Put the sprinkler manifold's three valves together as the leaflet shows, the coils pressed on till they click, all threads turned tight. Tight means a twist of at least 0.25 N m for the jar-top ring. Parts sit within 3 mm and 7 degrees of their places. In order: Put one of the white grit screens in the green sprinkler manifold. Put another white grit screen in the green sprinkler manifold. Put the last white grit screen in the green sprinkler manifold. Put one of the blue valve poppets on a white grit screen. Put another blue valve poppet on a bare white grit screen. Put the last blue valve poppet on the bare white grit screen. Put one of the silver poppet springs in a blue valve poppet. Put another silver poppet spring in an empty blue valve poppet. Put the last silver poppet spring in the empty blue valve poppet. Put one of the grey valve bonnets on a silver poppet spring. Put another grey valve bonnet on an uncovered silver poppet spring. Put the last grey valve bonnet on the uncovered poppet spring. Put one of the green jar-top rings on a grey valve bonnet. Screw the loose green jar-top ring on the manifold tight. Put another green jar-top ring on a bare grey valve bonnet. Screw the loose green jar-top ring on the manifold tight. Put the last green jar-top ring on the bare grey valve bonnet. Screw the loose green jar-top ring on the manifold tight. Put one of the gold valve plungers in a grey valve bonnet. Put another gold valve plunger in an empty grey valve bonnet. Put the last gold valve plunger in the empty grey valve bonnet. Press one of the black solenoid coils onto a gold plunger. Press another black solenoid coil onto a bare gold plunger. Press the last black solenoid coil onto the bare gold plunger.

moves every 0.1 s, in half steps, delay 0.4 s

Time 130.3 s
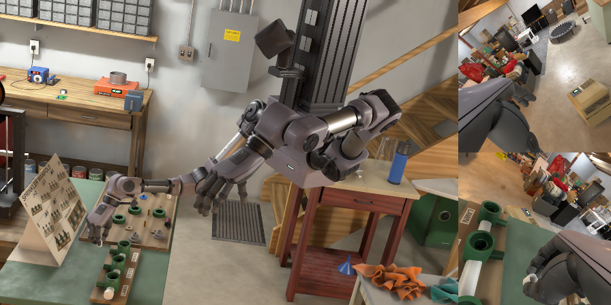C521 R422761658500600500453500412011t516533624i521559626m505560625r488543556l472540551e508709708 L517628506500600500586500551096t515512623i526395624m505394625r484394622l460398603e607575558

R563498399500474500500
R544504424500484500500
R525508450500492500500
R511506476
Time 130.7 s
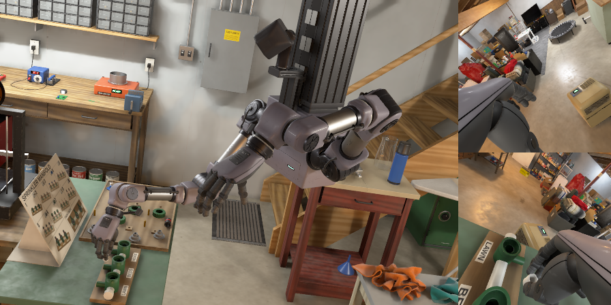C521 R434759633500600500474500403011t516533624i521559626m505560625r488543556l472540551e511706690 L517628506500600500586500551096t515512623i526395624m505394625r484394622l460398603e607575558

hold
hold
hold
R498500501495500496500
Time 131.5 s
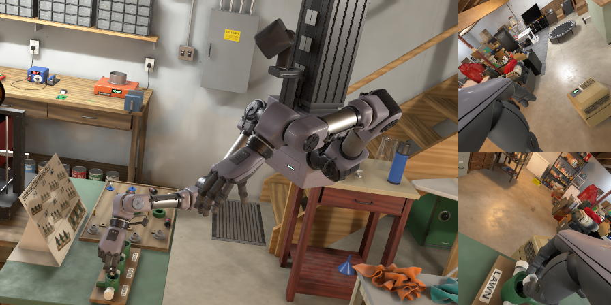C521 R443760618500600500484500401011t516533624i521559626m505560625r488543556l472540551e515703679 L517628506500600500586500551096t515512623i526395624m505394625r484394622l460398603e607575558

R500516500t500508498
R500518500
R500514500t500506498i500496498m500498499
R500510500t501502500i500499500m500499500
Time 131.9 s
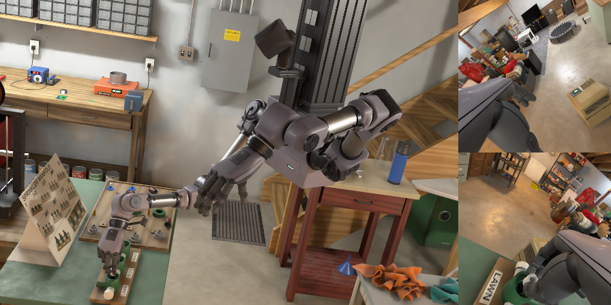C521 R443761619503600495484496401011t516533624i521559626m505560625r488543556l472540551e514704680 L517628506500600500586500551096t515512623i526395624m505394625r484394622l460398603e607575558

R497506499t501500500i500501500m500501500
Rt501500500
Rt500499500i500501500m500501500
Ri500501500m500501500
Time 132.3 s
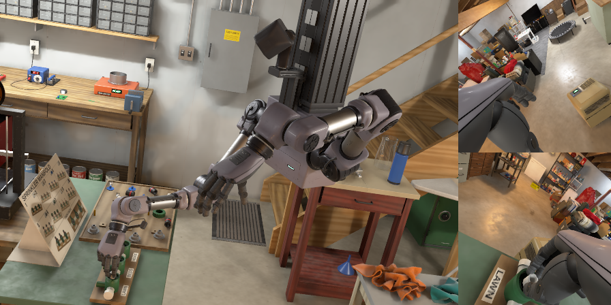C521 R443764619503600495484496401012t515533624i521559626m505560625r488543556l472540551e513703680 L517628506500600500586500551096t515512623i526395624m505394625r484394622l460398603e607575558

Rt500496500i500503500m500503500
Rt500492500i501508500m500506500r500499503l500499502
Ri501509499r500499505l500499504
Rt500491500m500505500r500499505l500499505
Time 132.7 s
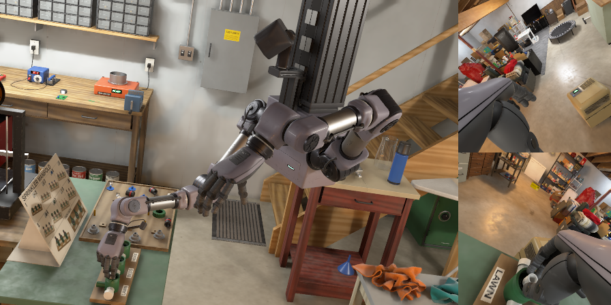C521 R442764618503600495484496401014t516532625i522561626m505561625r488543556l472540551e513703680 L517628506500600500586500551096t515512623i526395624m505394625r484394622l460398603e607575558

R502500506i500500499m500501500r500499505l500499505
R499488527502506499500t499490500i500499500m500501500r500499505l500499504
R494478554502512499500r500499504l500499503
R486478588503520501500t500501500r500499503l500499502
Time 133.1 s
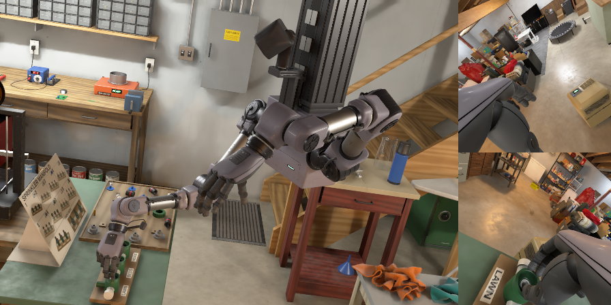C521 R442764618503600495484496401023t515529624i522569625m505567625r488542559l473539553e513703680 L517628506500600500586500551096t515512623i526395624m505394625r484394622l460398603e607575558

R480490616503528501500t500504500
R477498634502532499500t500505500l500500501
R478500638502532499500
R478500636502532499500
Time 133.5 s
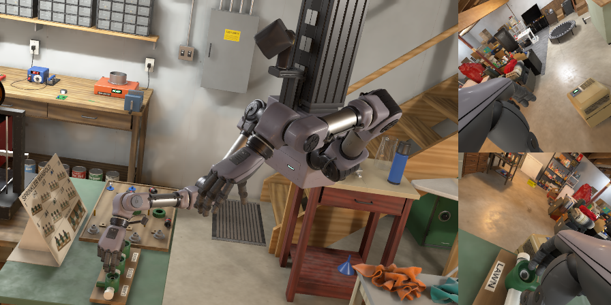C521 R441761626503600496478496402033t515520624i522569625m505568625r489541565l473538558e515706684 L517628506500600500586500551096t515512623i526395624m505394625r484394622l460398603e607575558

R478502636503532501500
R477502634503532501500
R479504633502532499500
R478506636502532499500
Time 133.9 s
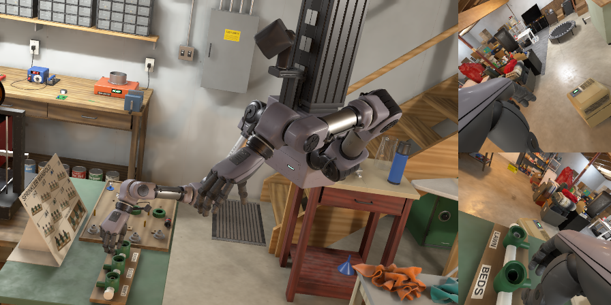C521 R437761653502600497457498410028t515525624i522569625m505568625r489540566l473538559e519714703 L517628506500600500586500551096t515512623i526395624m505394625r484394622l460398603e607575558

R479508637503532501500
R479510637503532501500
R479514633502532499500
R477514634500532500500
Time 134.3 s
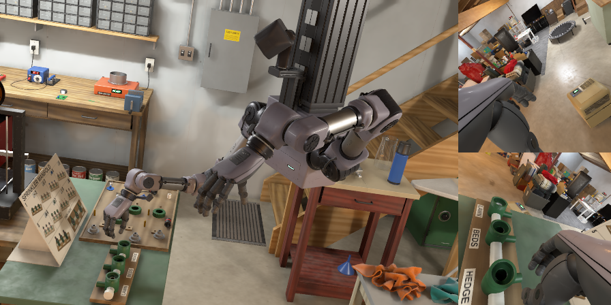C521 R433761680502600498438499422028t515525624i522568625m505568625r489540566l473538560e521715726 L517628506500600500586500551096t515512623i526395624m505394625r484394622l460398603e607575558

R478516636501532502500
R479518637503532501500
R479522630503530501500
R477522634501532502500
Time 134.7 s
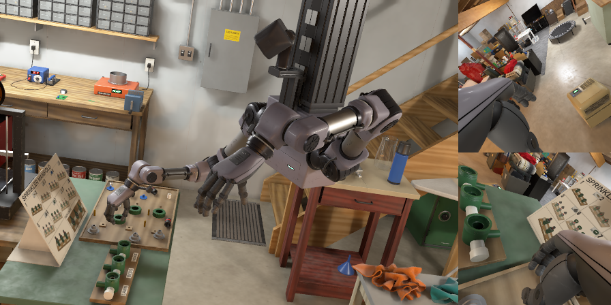C521 R428763708502600499422500438028t515525624i522568625m505568625r489540566l473538560e522709749 L517628506500600500586500551096t515512623i526395624m505394625r484394622l460398603e607575558

R478522636501532502500
R479520633501532502500
R480520635503530501500
R479516630503522501500
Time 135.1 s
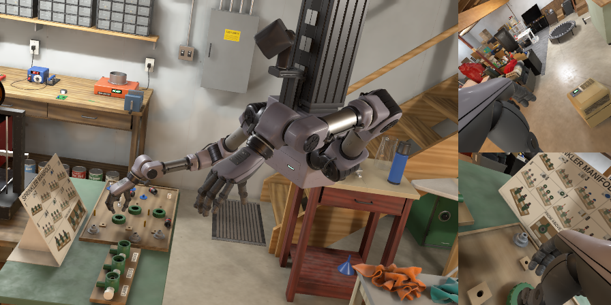C521 R423767736501600499410501457028t515525624i522568625m505568625r489540566l473538560e522700764 L517628506500600500586500551096t515512623i526395624m505394625r484394622l460398603e607575558

R479512626503514501500
R482508605
R489504571
R495502537500500500500
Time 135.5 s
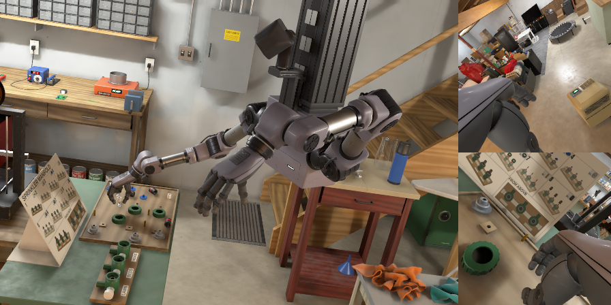C521 R419771763501600500403500477028t515525624i522568625m505568625r489540566l473538560e519694770 L517628506500600500586500551096t515512623i526395624m505394625r484394622l460398603e607575558

R497500514
hold
hold
R500510500
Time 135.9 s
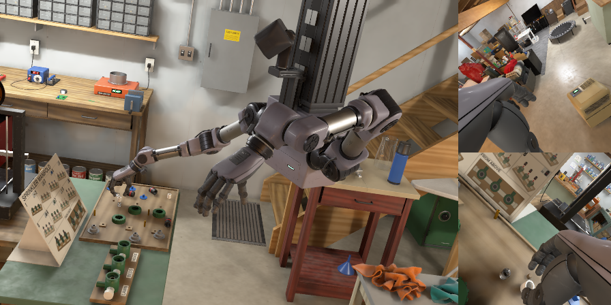C521 R416773782500600500402500481028t515525624i522568625m505568625r489540566l473538560e511689769 L517628506500600500586500551096t515512623i526395624m505394625r484394622l460398603e607575558

R498520501
R497524499
R499522498i500499500m500498500
R500516500t500503500i500496500m500495500
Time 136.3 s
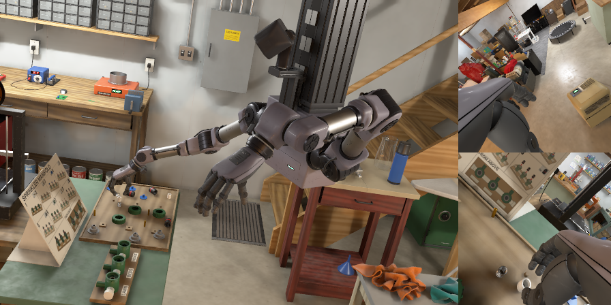C521 R416773783500600500402500481028t515525624i522568625m505568625r489540566l473538560e509689768 L517628506500600500586500551096t515512623i526395624m505394625r484394622l460398603e607575558

R500510500t500507500i499492500m500495500
R500504500t500510500i500496500m500495500
Rt500503501i500495500m500495500
Rt500502500i500496500m500495500
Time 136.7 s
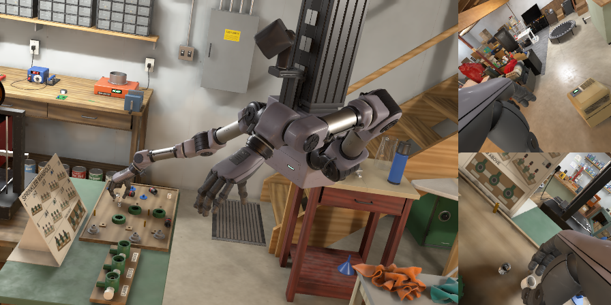C521 R416777783500600500402500481027t515525624i522568625m505567625r489540566l473538560e505690763 L517628506500600500586500551096t515512623i526395624m505394625r484394622l460398603e607575558

Ri500499500m500499500
Rt501506498i500499499m500499499r500500498l500500499
Rt501507498r500500497l500500497
Rt501507498i500497499m500497498
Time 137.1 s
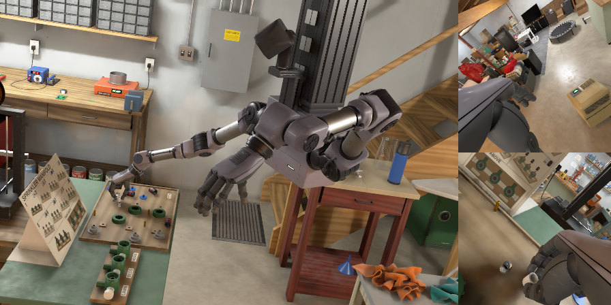C521 R416778783500600500402500481014t515532625i522561625m505561626r489540566l473538560e504690762 L517628506500600500586500551096t515512623i526395624m505394625r484394622l460398603e607575558

Rr500500497
R499496498t500505499i500496499m500496499r500500497l500500498
R502474489500498500500t500506499l500500498
R505454471500494500500r500500497l500500498
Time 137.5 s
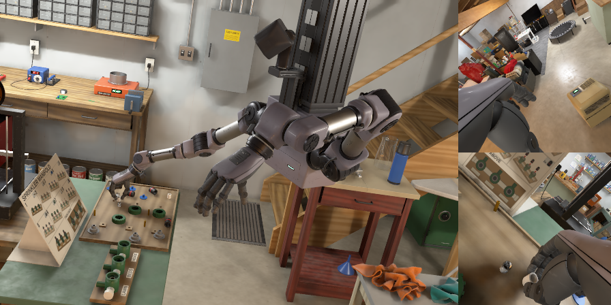C521 R416778783500600500402500481012t515534624i522561625m505561625r489540564l473538558e504690762 L517628506500600500586500551096t515512623i526395624m505394625r484394622l460398603e607575558

R516452433500486500500r500501498l500501498
R520464394500480500500t500508498r500501498l500501498
R526474374500478500500r500501498l500501498
R523478370498478501500r500501498l500501498
